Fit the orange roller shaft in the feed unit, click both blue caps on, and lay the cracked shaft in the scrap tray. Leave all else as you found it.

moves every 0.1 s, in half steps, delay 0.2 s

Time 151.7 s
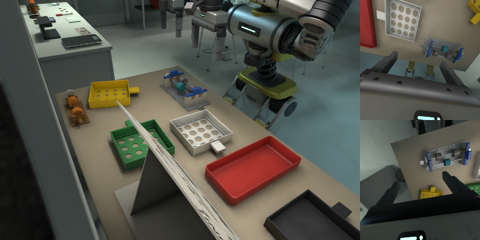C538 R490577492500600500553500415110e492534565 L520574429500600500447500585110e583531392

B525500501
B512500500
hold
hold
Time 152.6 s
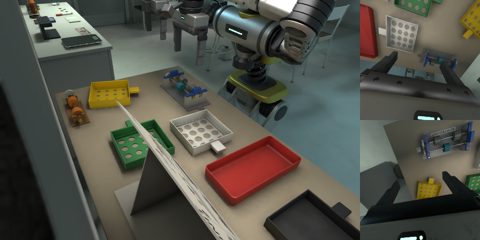C538 R478577484500600500553500415110e477534556 L508574421500600500447500585110e568531383

R522512481500524500500 L513506467500492500500
R535518469500538500500 L522512446500488500500
R545524460500552500500 L528514432500484500500
R551528454500560500500e507470452 L531514427500482500500
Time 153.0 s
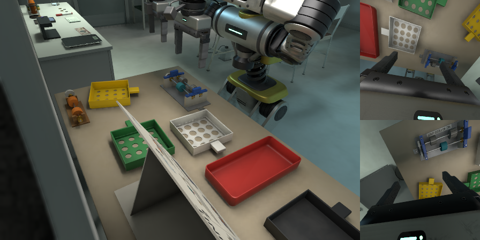C538 R481579482500600500542500409110e477533554 L510574416500600500444500583110e571532381

R556530450500564500500e512464447 L530514429500484500500
R557528452500566500500e514466442 L523510443500486500500
R555530453500566500500e516470439 L516508460500490500500
R555530451500566500500e519470436 L507504481
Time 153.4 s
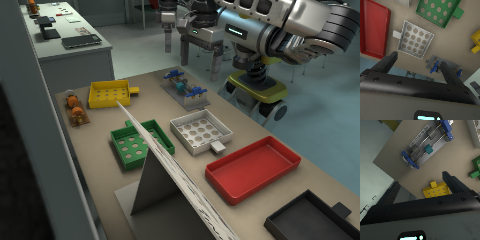C538 R493585472500600500499500400110e478527544 L516577402500600500434499575110e581537375

R556530450498566501500e525470435
R556530450498566499500e529472433 L500500500
R555530453498564499500e535474434
R551526454500560500500
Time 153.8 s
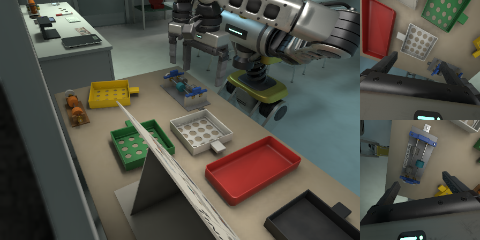C538 R505592462499600500453500412110e483520530 L518578398500600500432499573110e584538373

R546524458500556500500
R537518469500544500500
R524514481498528501500
R511506488498514499500
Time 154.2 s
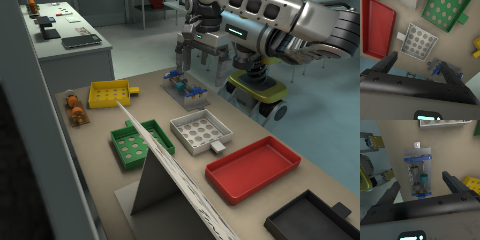C538 R515597452500600501420500439110e491516516 L518578398500600500432500573110e584538373

hold
R500500500
hold
hold
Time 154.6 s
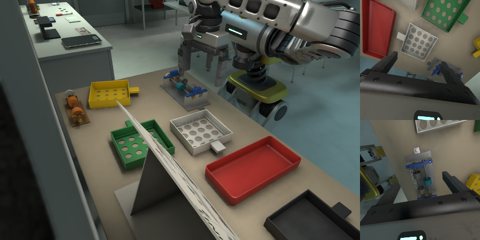C538 R517598450500600500415500447110e493515512 L518578398500600500432500573110e584538373

hold
R503516495500500500460
R507532488500500500460
R512550482501500502460
R513560480500500500482
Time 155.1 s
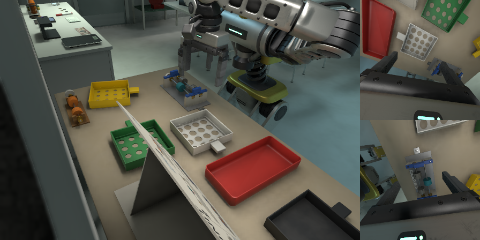C538 R518599450500600500415500447096e493515511 L518578398500600500432500573110e584538373

R508560485
R504550493500500500500e506514469
R501538498
R500528500
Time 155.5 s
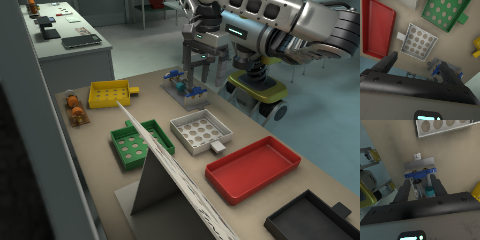C538 R520610447500600500415500447052e493519502 L518578398500600500432500573110e584538373

R501516502
hold
R500498500
R499498498500500500460
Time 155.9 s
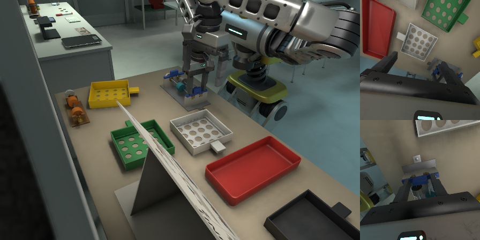C538 R520618446500600500415500447052e494521499 L518578398500600500432500573110e584538373

R499500498500500500460
R500500500500500500460
R501500502500500500490
R501500502500500500490
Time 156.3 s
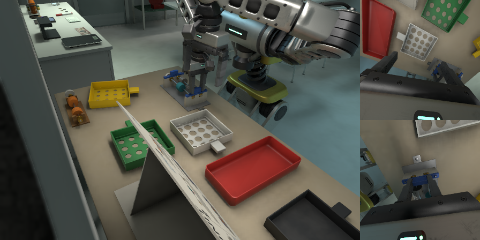C538 R520617446500600500415500447037e494521499 L518578398500600500432500573110e584538373

R501500502500500500490
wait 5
R500480500
R500458500
R496444499
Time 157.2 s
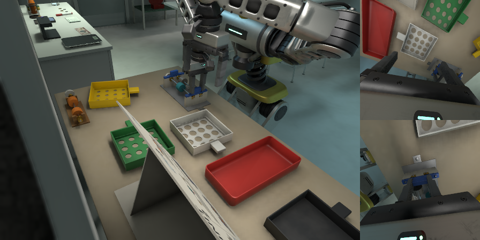C538 R520617446500600500415500447035e494521499 L518578398500600500432500573110e584538373

R487446498
R459464493
R430488489
R408508485e470524511
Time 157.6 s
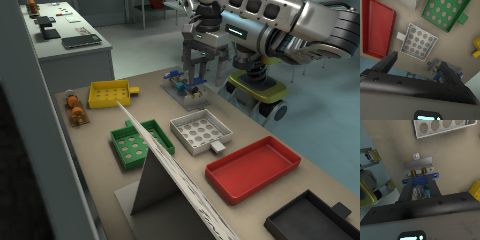C538 R518606446500600500415500447035e494518504 L518578398500600500432500573110e584538373

R399520483
R400526485
R406534485
R428556489
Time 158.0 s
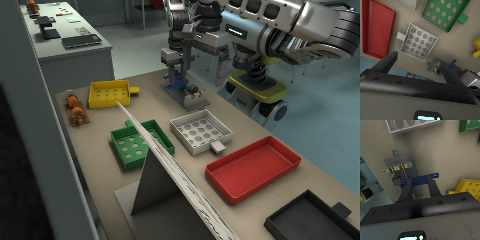C538 R498608443500600500415500447035e487523507 L518578398500600500432500573110e584538373

R457578494
R480578497
R496562499e496524478
R500542500
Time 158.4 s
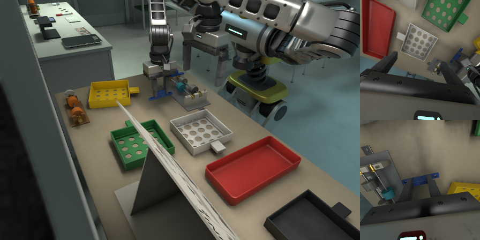C538 R485621441500600501415500447035e481533505 L518578398500600500432500573110e584538373

R502528499
R502514499
R500504500
hold
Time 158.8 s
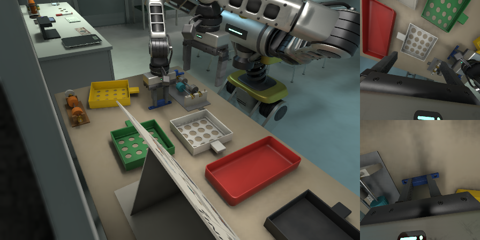C538 R485630441500600500415500447035e480537502 L518578398500600500432500573110e584538373

hold
R500500500500500500525
hold
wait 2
R500490500
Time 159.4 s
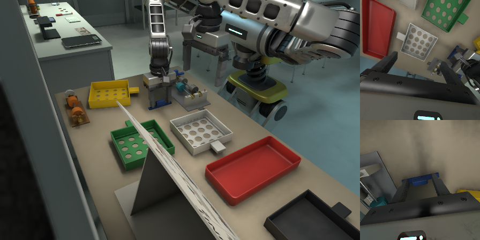C538 R485630441500600500415500447060e480537502 L518578398500600500432500573110e584538373

R500470500
R500444500
R501422502
R505418517
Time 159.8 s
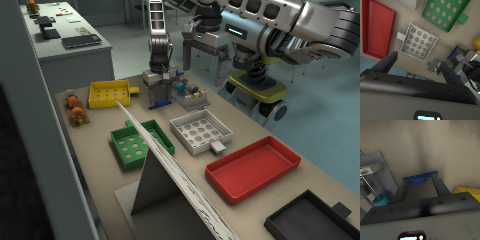C538 R485625441500600500415500447060e480536503 L518578398500600500432500573110e584538373

R513428544
R522450569500500500492e507454569
R527476588e508460577
R528492596
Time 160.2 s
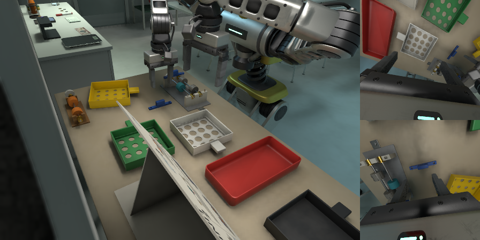C538 R487609447500600500415500447058e481528511 L518578398500600500432500573110e584538373

R528498598
R528500598
R530504597e498502588
R525518580e489520572
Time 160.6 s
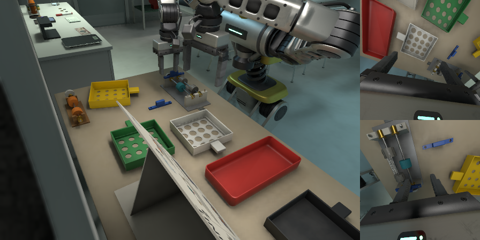C538 R493607467500600500415499447052e482521529 L518578398500600500432500573110e584538373

R515538552e476538540
R507546525e472540510
R503540510
R501526502
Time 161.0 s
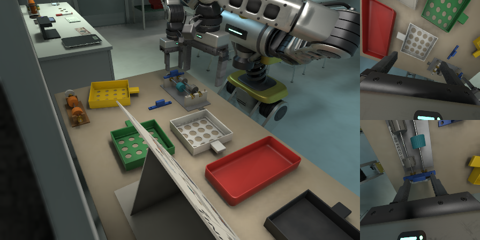C538 R497613482500600500415500447052e480525544 L518578398500600500432500573110e584538373

R500512500
hold
hold
R500500500500500500460
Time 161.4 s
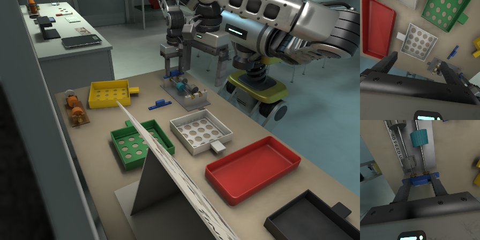C538 R497617482500600500415500447052e477528542 L518578398500600500432500573110e584538373

R500500500500500500460
R500500500500500500460
R500500500500500500490
R500500500500500500490
R500500500500500500490
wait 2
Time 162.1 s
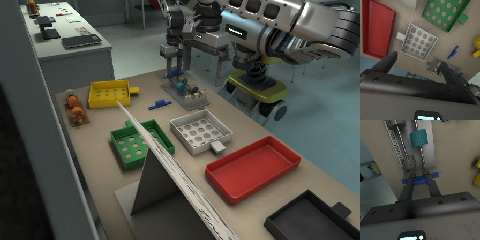C538 R497617482500600500415500447035e477528542 L518578398500600500432500573110e584538373

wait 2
R500478500
R500456500
R499440496
R492444486
R474464460
R456490436e493498446
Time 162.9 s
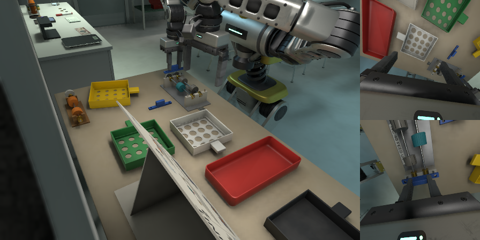C538 R497610482500600500415500447035e479526546 L518578398500600500432500573110e584538373

R446512420e489506424
R442520413
R441524411
R444530414
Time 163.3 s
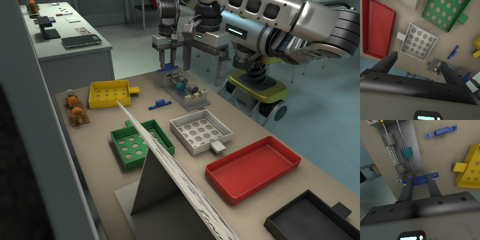C538 R489606470500600501415500447035e478526536 L518578398500600500432500573110e584538373

R456554434
R470578454
R483580478e491538461
R494568493
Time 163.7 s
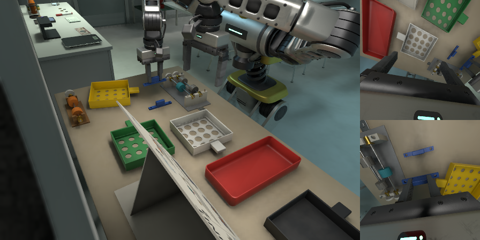C538 R478613453500600501415501447035e475533520 L518578398500600500432500573110e584538373

R500548500
R501530502
R501514502
hold
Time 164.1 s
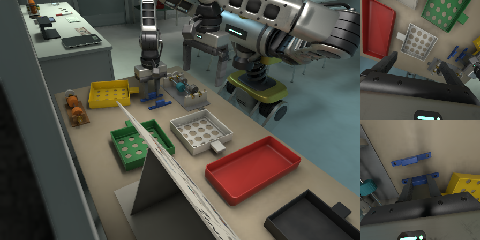C538 R476628450500600500415500447035e473540514 L518578398500600500432500573110e584538373

R500500500
hold
R500500500500500500525
hold
hold
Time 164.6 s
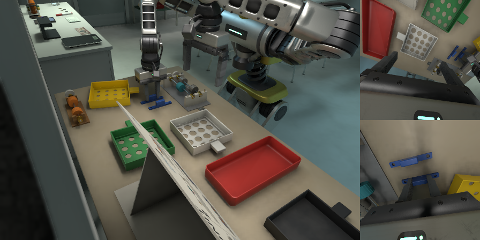C538 R476630450500600500415500447035e473541514 L518578398500600500432500573110e584538373

hold
R500496500 L499500502500498500460
R500478500 L499508517500490500460
R500456500 L498516536500480500460
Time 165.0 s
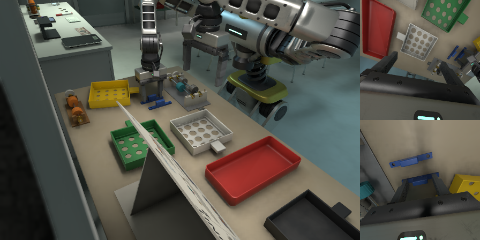C538 R476630450500600500415500447060e473541514 L518578398500600500432500573110e584538373

R498428499 L497526561500466500460e481484512
R491414496501500502500 L494534579500454500460e470478519
R460424484495500510500 L493540591500446500482e459476524
R428450473488500518500 L492542596500444500500e452478528
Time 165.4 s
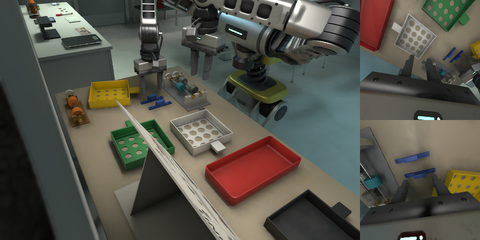C538 R476618450499600500415500447060e474537516 L517582407500600500419500559019e582537374

R404478463486502523500 L493544598500442500500e447478534
R395496461484502525500 L491544598502442499500e443478541
R393504460484500525500 L493542598502442499500e441476548
R390506459484500525486 L493542598501442502500e439476555
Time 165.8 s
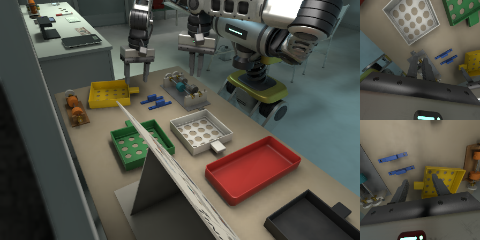C538 R460609444486599492416484449060e476534517 L516591428500600499402500522013e572532381

R390506459485502527500 L493544598501442502500e437478564
R392504458483502528500e490540478 L493544598502444499500e438482572
R399504460484500525500e488546479 L491540592502446499500
R405504465486500523500 L493536583501450502500
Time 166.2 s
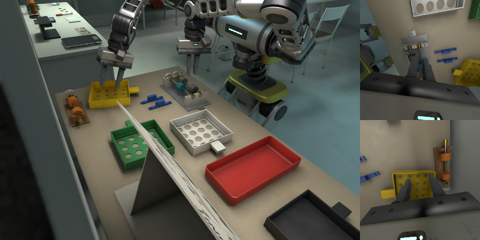C538 R437610435468593482420463452046e474539513 L514601449500600500402500480013e558527393

R427502471489500520500 L495528564501462502500
R453502480492500515500 L498518542500474500500
R476502490 L498508521502486499500
R491502496
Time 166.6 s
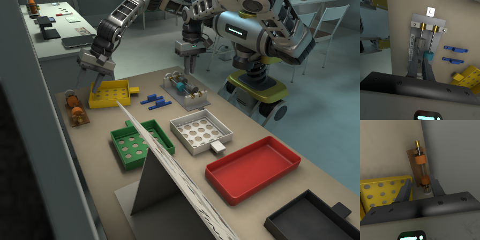C538 R419610429455585474427448456046e473547508 L513608465500600500413500450013e548524408

hold
hold
hold
hold
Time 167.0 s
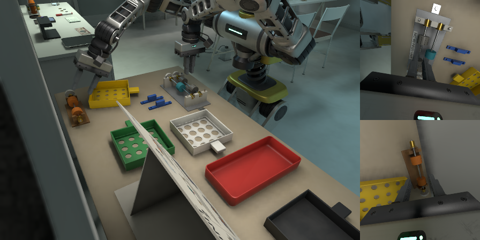C538 R417610428453584473428446457046e473549507 L512608466500600500415500447013e546524410

hold
R490520495498500501478 L500524500
R478544490 L501546502
R468562484 L501556502498500501500
R466562483 L500550500
R475550484 L502546499
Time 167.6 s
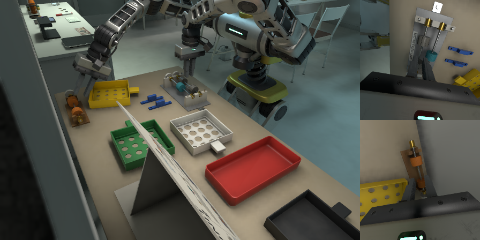C538 R415615427453584472428445457024e472552505 L513613467500600500415501447013e544526410

R482536488 L500538500
R490516495 L500522500
hold
hold
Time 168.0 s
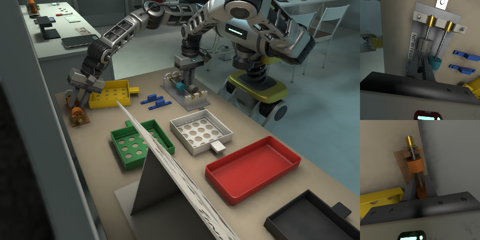C538 R409625424453584472428446457024e474564498 L513623467500600500415500447013e541530413

R500500500500502500476 L500500500500500500487
hold
hold
hold
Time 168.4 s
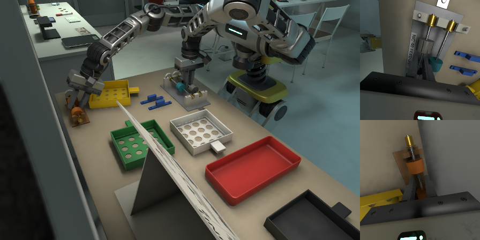C538 R409626424453584472428445457024e474564497 L513624467500600500415500447013e540530413

hold
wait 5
R500476500 L502478499
R500450500 L502456499
R505418503 L503438497
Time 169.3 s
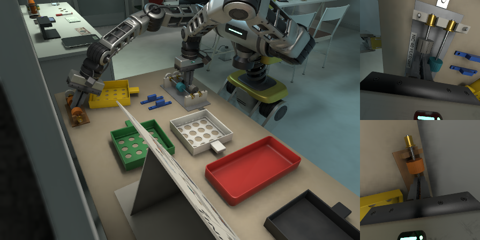C538 R409626424453584473427446458005e474564497 L512624467500600500415500447005e540530413

R519410507501500498500 L506434486500504500500
R552432521505498488500 L516446460500516500500
R589466533510496478500 L526464432500530500500e554492435
R606490542510498476500e495442556 L535482413500538500500e565502421
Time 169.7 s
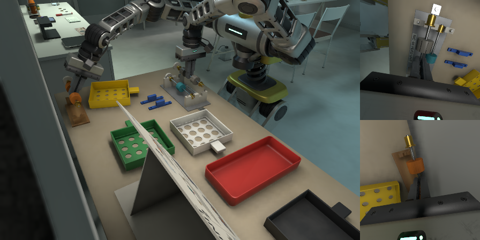C538 R412610425454585473427447458005e474556500 L514611464500600500414500449005e545526409

R611498545508498479500 L539490403500542500500e571514415
R609504548509498481500 L540494401500542500500e576522418
R609504546508498483500 L540496401499542498500e582528422
R609502546506500484500 L540496401499540498500e588532431
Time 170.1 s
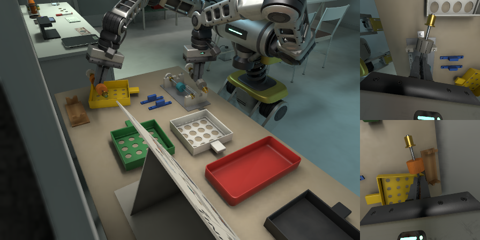C538 R431607432467592477421460453005e473543511 L520607448499600500404499471005e559526393

R609502546506500484500 L540496401498540501500e593536440
R609502546508498485500 L538494402498542501500e597540447
R609502546506498486500 L538494402498542499500e597544455
R609502546506500486500 L538494402499542498500e596546466
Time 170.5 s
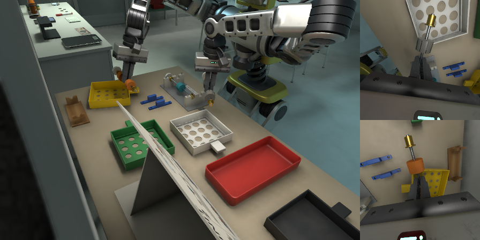C538 R457608443479596482417472451005e474536521 L530606425499600500400499505005e578533378

R609502546506500486500 L538496402500540500500e595550475
R608502544506498486500 L540494399498540501500e591550484
R608502544506498486500 L540494399498542501500e583548493
R609502546506498484500 L538494400498542499500
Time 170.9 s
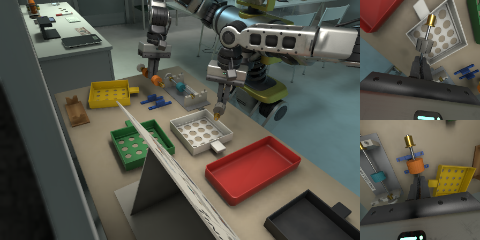C538 R479608453488598486416482449005e476531527 L538605404499600501406499535005e599543370

R608502544508500483500 L538494400498540499500
R603512541508500483500 L538494400498540499500
R593526536506498486500 L538494400500540500500
R560540522504498491500e500504477 L536494407500538500500
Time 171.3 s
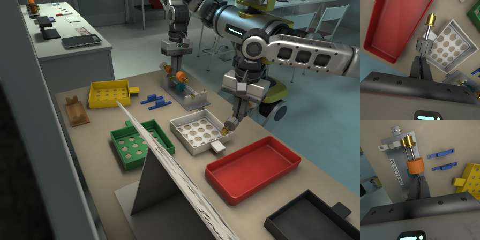C538 R502608462499600490415494448005e477528530 L547604383500600500421500561005e616554369

R526544509e499508475 L531494418498534499500
R507530502501500498500e497508484 L522496440498524499500
R501510502 L514496461498516501500
L507498479498508501500
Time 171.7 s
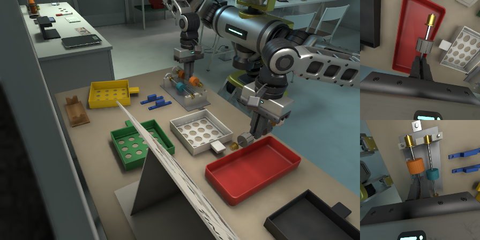C538 R513616466504600493415500447005e478528526 L554603365500600500440500580005e625561370

hold
hold
L498498501
R500500500
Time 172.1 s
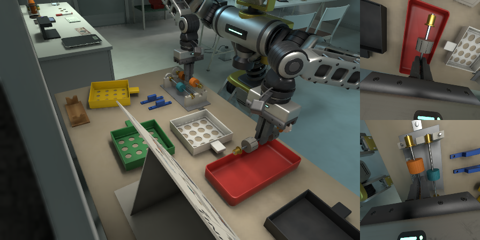C538 R513617466505600493415500447005e477529525 L555603361500600500444500583005e626562371

R499508498
R499516498
R500518500
R500516500
R499510502
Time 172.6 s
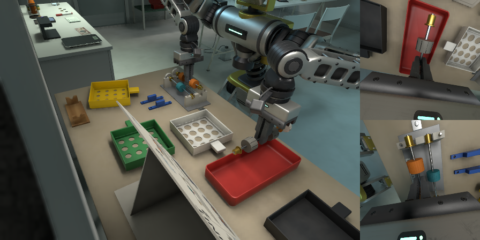C538 R513618466505600493415500447005e477529524 L555603361500600500444500583005e626562371

R497506503
R499506502503500503500
R499510502508500506500
R499512502510500505500
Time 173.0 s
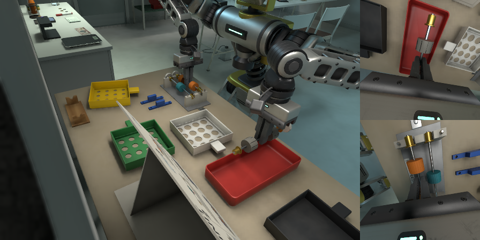C538 R512621466505600493415500447005e476530523 L555603361500600500444500583005e626562371

R501510502510500505500
R501508502
R500504500502500501500
hold
